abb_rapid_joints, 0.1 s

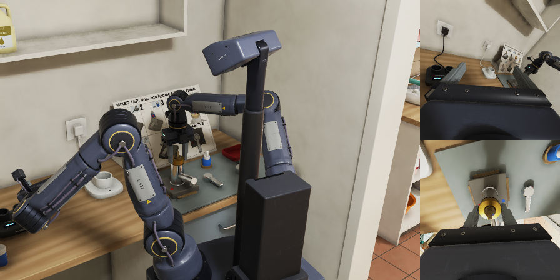R joints 2 51 47 72 129 -87 43, 533 -51 958, -1 0 -100, 8 -100 0, 48. L joints 67 -1 -9 115 78 90 69, 335 448 1090, 93 -36 -7, -31 -86 40, 110. Torso joints 455. Base. Camera -1034 662 1843, 80 -43 -42, -46 -89 4
T_ROB_R: MoveAbsJ [1.9,51.2,46.9,72.0,129.3,-86.6,43.5], vmax, fine, tool0;
T_ROB_R: g_MoveTo 47.9;
T_ROB_L: MoveAbsJ [67.3,-0.5,-9.0,115.3,77.8,90.0,69.3], vmax, fine, tool0;
T_ROB_L: g_MoveTo 110.0;
Set_torso [454.9];
Set_base [0.0,0.0,0.0];

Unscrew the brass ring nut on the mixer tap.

T_ROB_R: MoveAbsJ [3.8,52.6,51.2,72.2,126.2,-88.1,17.4], vmax, fine, tool0;
T_ROB_R: g_MoveTo 38.0;
T_ROB_L: MoveAbsJ [67.3,-0.5,-9.0,115.3,77.8,90.0,69.2], vmax, fine, tool0;
Set_base [0.0,0.3,0.0];
